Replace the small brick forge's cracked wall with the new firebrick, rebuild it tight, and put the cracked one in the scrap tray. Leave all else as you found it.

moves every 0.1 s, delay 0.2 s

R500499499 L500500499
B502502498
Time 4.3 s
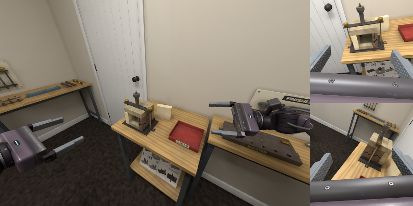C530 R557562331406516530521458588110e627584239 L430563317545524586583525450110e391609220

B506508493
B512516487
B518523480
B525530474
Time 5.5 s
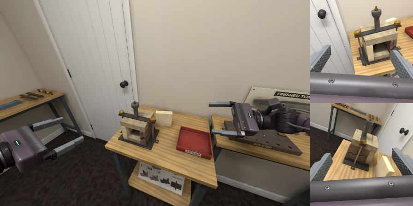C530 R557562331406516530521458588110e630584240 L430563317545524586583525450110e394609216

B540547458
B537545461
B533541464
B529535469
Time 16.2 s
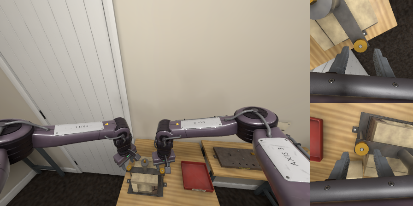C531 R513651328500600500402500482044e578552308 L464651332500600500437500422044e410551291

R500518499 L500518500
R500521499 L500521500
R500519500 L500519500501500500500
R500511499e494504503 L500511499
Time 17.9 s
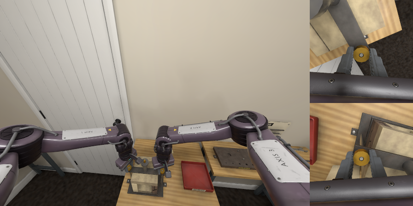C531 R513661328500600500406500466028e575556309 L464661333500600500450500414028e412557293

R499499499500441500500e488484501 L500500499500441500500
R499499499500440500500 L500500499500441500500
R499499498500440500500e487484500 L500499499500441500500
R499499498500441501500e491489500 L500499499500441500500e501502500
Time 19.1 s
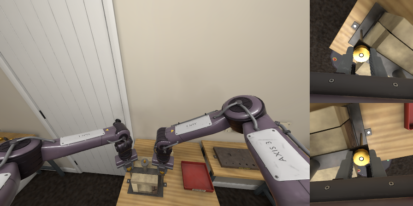C531 R513661328500600500599500488028e568544309 L464661333500600500585500553028e409566290

R501499497500440500500e500503501 L500499499500441500500e503500502
R501499497500441500500e499502501 L500499499500441500500e502497502
R501499497500441500500e499500500 L500499499500440500500
R502499497500440500500e499503501 L500499499500441500500e502500502
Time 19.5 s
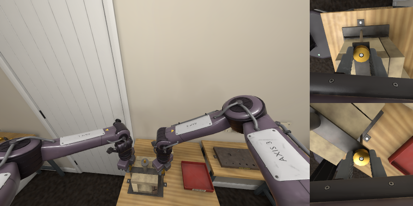C531 R513661328500600500571500570028e568544309 L464661332500600500512500599028e409566290

R502499497500440499500e496502501 L500499499500441500500
R502499498500441499500e497500501 L500499499500441500500e502498502
R502499498500441499500e499501500 L500499499500441500500
R502499498500440500500 L500499499500441500500e502508500
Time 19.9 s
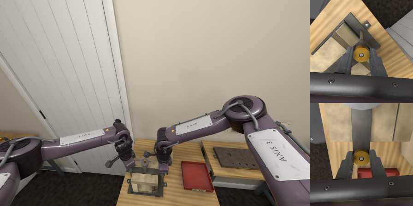C531 R512661328500600500489500599028e568544309 L464661332500600500430500572028e409567290

R502499499500440500500e490492500 L500499499500440500500
R502499499500445499510 L500499499500445500510
R501499499500466499509 L500499499500466500509
R501499499500488500500 L500499499500488500500
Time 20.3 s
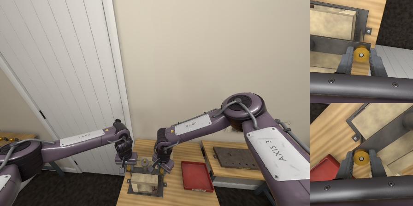C531 R512661328499600500415500553028e566541309 L464661332500600500400500490028e409569290

L500500499500498500500
hold
hold
R500500499500504500500 L501499499500504500500
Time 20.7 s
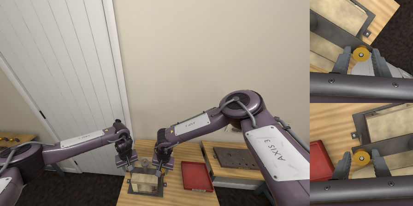C531 R513661328500600500403500525037e564539309 L464661333500600500408500461037e408571289

R500500499500525500500 L501499499500525500500
R501499499500547499500 L501499499500548500500e503489504
R501499499500557499500 L501499499500558500500
R501500499501559500500 L500499499500559500500
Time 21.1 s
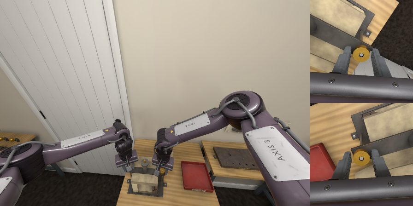C531 R513661328500600499408500540037e565541309 L464661333500600500403500476037e409571289

R500500499501560500500 L500499498500560500500e504487504
R500499498500560500500 L501499498500560500500
R500499498500560500500e507516500 L500499499500559500500
R501499499500560500500 L500499499500559500500
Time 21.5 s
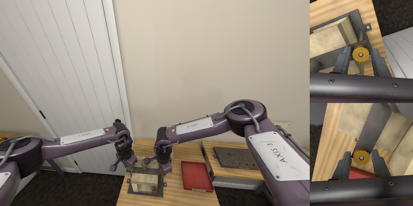C531 R513661328500600500472500596037e570548309 L464661333500600500420500560037e409564291

R501499499500559500500 L500499498501560500500e506484504
R500500499500559500500 L500499498501560500500
R500500499501560500500 L500499499500559500500
R500500499500560500500 L500499499500559500500
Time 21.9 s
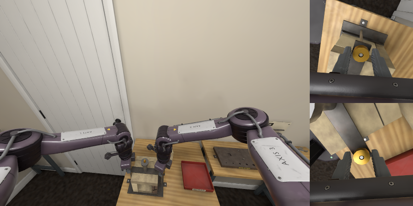C531 R513660328500600499558500581037e575555309 L464660333500600500497500600037e411558292

R500499499500559500500e502512499 L500499499500559500500e510485504
R500499499500559500500 L501499499500560500500
R500499498500559500500 L500499499501560500500
R500499499500560500500 L500499498501559500500
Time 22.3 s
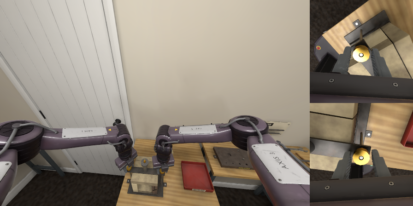C531 R513661328500600500600500505037e577561308 L464661333500600500576500565037e414552293

R500499499500560500500e499502500 L500499499500559500500
R500500499500559499500 L500499499500560500500e507494502
R500499499500559499500e496498501 L500499499500559500500e503501501
R500500498500559500500e498500500 L499500499500559500500e502504501
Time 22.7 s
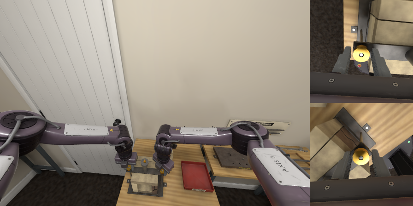C531 R513661328500600500565500424037e579565307 L464660333500600500598500480037e418545294

R499499499500559500500e498498501 L500499499501560500500e501502501
R501500498500560500500 L500499498501560500500e502502501
R501499499500560500500e499500500 L500499499500559500500e502502501
R501499498500556500500e498499501 L500499499500555500500e500505501
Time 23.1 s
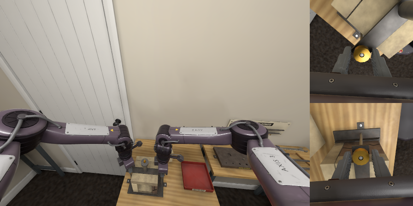C531 R513661328500600500482500402037e578565308 L464661333500600500545500411037e418545294

R499499499500534500500 L500499499500534500500
R500500499500512500500 L500500498500512500500
R500499499
hold
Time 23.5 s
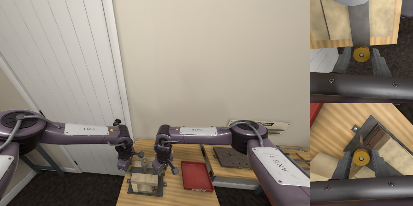C531 R513661328500600500420500440037e578566308 L464660333500600500473500404037e417545294

R500499498500500500478 L500499499500500500478
R500499499
hold
hold
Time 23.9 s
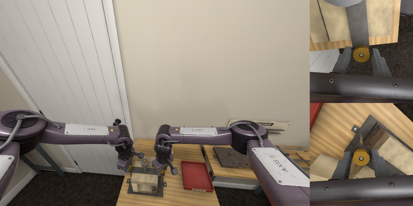C531 R513661328500600500419500442037e578566307 L464660333500600500471500404037e417545294

hold
hold
R500499499500495500500 L500499499500496500500
R500499499500474500500 L500499499500475500500
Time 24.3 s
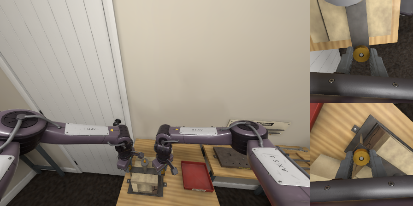C531 R513661328500600500419500442029e578566308 L464660333500600500472500404029e417545294

R500499499500453500500e496490502 L500499499500453500500
R500499499500443500500 L500499499500443500500
R500499498500441500500e493485503 L500499499500440500500
R500499498500440500500 L500499499500440500500
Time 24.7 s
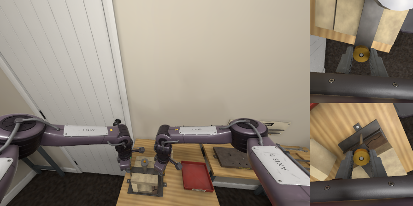C531 R513661328500600500455500411029e578564308 L464661333500600500519500402029e415549294

R500499498500440500500 L500499499500441500500
R500499498500440500500e492486502 L500499499500441500500
R500499498500440500500 L500499499500440500500
R500499497500441500500e491484501 L500499499500440500500
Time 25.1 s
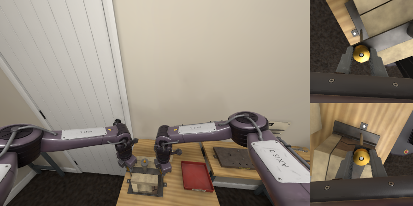C531 R513661328500600500542500409029e576558309 L464660332500600500588500453029e412556292

R500499497500441500500 L500499499500441500500e497514497
R500499497500440500500 L500499499500441500500
R500499497500440500500 L500499499500440500500
R500499497500441500500 L500499499500440500500e500508499
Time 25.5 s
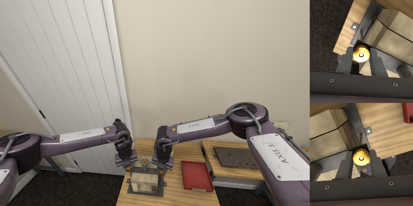C531 R513660328500600500597500477029e572550309 L464660332500600500591500540029e409562291

R501499497500440500500e490490500 L500499499500441500500e502502501
R501499497500440500500e494495500 L500499499500441500500e503500502
R501499497500441500500e497500501 L500499499500440500500e502500502
R501499497500441499500e497501501 L500499499500440500500e503500502
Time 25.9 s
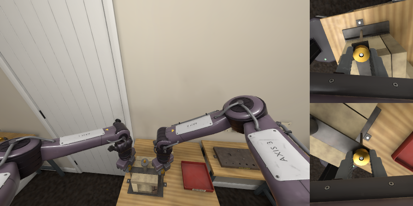C531 R513660328500600500578500562029e568544309 L464660332500600500525500597029e409566290

R501499497500440499500e496500501 L500499499500441500500e503500502
R501499498500440500500e498501500 L500499499500441500500e503500501
R501499498500440500500e499502500 L500499499500440500500e504500502
R501499498500441500500e497500500 L500499499500440500500e504500502
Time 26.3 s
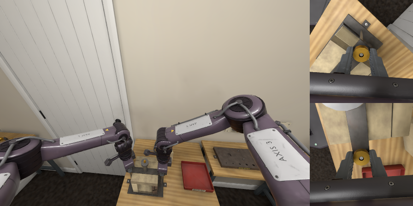C531 R512661328500600500500500600029e567543309 L464660332500600500440500580029e409566290

R501499498500441500500 L500499499500441500500e502501501
R501499498500440500500 L500499499500441500500
R501499498500444500510 L500499499500445500510e501509499
R501499499500465500508 L500499499500465500508
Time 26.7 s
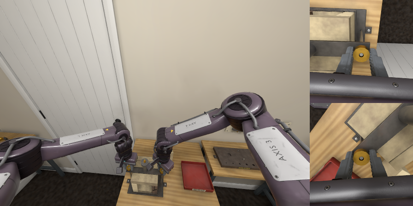C531 R512660328500600500422500563029e566541309 L464660333500600500400500503029e409566290

hold
hold
hold
L501500498500500500500
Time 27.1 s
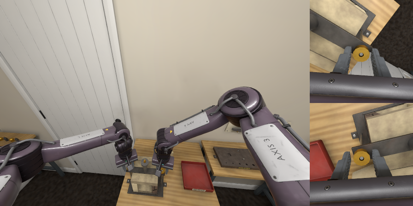C531 R513660328500600499403500525039e562537308 L464660333500600500408500461037e409569290

R500499499501504500500 L501500498500504500500
R500499498501525500500 L501499498500525500500
R501500498500547500500 L501499499500547500500e503490503
R501500499500557500500e517528504 L501499499500558500500
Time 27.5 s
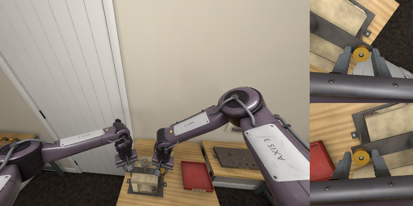C531 R513660328500600500405500532037e562537308 L464660333500600500405500468037e409568290

R501500500500559500500 L500499499500560500500
R502500500500560500500 L501499499500559500500
R500499499500560500500 L501499499500559500500e506487504
R500499498500559500500 L500499499501560500500
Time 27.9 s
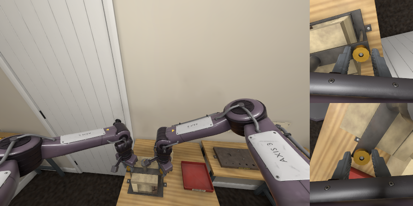C531 R513661328500600500462500592037e569546309 L464661333500600500414500551037e409564291

R500499498500559500500 L499499498500560500500
R500499499500560500500 L500499498500559500500e508485504
R500500499500560500500 L501499499500559500500
R501500499500559499500e500511500 L500499499500559500500
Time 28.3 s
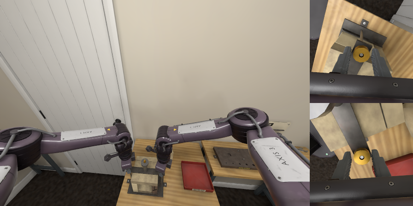C531 R513660328500600500549501587037e574554309 L464660333500600500486500599037e411558292

R501499499500559499500 L500499499501560500500
R499499499501559500500e502511499 L500499499501560500500
R500500498501559500500 L500500498500559500500e514486504
R500499498500559500500 L500499499500559500500
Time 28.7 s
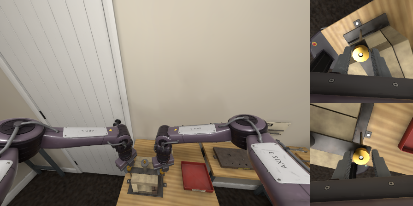C531 R513661328500600500599500516037e576560308 L464661333500600500569500572037e414551293

R500499499500560500500 L500498499501559500500e507495502
R500499499500560500500e499507499 L500499499500559500500e502504501
R500500499500559500500e498499501 L500500499500559500500e500504501
R500499499500559500500e498498501 L499500499500559500500e502501501
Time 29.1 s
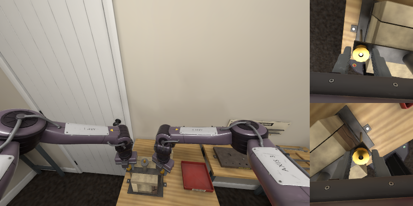C531 R512660328500600500574500432037e578565308 L464660333500600500600500491037e417545294

R500499499500559500500e497499501 L499499499500560500500e502500501
R500499499500560500500e498500501 L500499499501560500500e501502501
R500499499500560500500e497499501 L501499499501559500500e502501501
R500499498500559500500e498501501 L500500498500559500500e502499501
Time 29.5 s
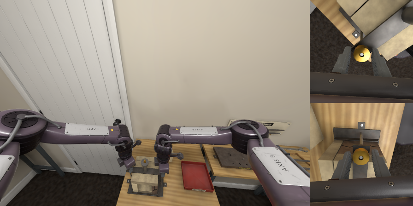C531 R513660328500600500494500400037e578565308 L464660333500600500555500416037e418545294

R500499498500559500500e499503500 L500499498500560500500e502502501
R501500499500560500500e499503500 L500499499500560500500
R501500499500556500478e499503500 L500499499500555500478
R500499499500535500500 L501499499500535500500
